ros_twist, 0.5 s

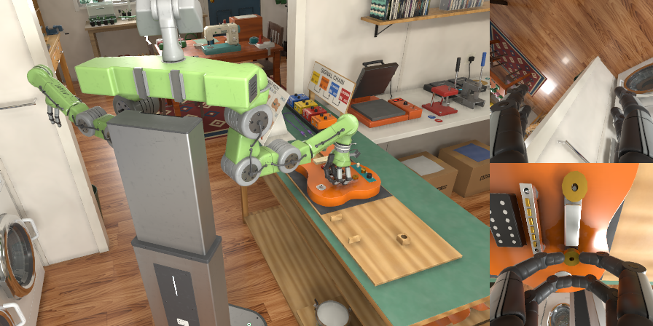R 407 -436 81, -10 10 -99, -74 -67 1, 18, tips 19 -16 131, 18 18 131, -18 5 129, -18 -5 129. L 331 792 305, 49 23 -84, -87 19 -45, 126, tips 18 74 147, 18 -74 147, -18 -74 147, -18 74 147. Base. Camera -885 -552 966, 79 31 -52, 33 -94 -5

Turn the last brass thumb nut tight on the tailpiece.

right_twist: {linear: {x: 0.036, y: 0.005, z: 0.001}, angular: {x: -0.01, y: -0.01, z: -2.06}}
right_gripper: {position: 0.003}
right_thumb: {thumb_x: 0.000, thumb_y: 0.000, thumb_z: 0.000}
right_index: {index_x: 0.000, index_y: 0.000, index_z: 0.000}
right_middle: {middle_x: 0.000, middle_y: 0.000, middle_z: 0.000}
right_ring: {ring_x: 0.000, ring_y: 0.000, ring_z: 0.000}
left_twist: {linear: {x: 0.000, y: 0.000, z: 0.000}, angular: {x: 0.00, y: 0.00, z: 0.00}}
left_gripper: {position: 0.126}
left_thumb: {thumb_x: 0.000, thumb_y: 0.000, thumb_z: 0.000}
left_index: {index_x: 0.000, index_y: 0.000, index_z: 0.000}
left_middle: {middle_x: 0.000, middle_y: 0.000, middle_z: 0.000}
left_ring: {ring_x: 0.000, ring_y: 0.000, ring_z: 0.000}
cmd_vel: {linear: {x: 0.000, y: 0.000}, angular: {z: 0.000}}
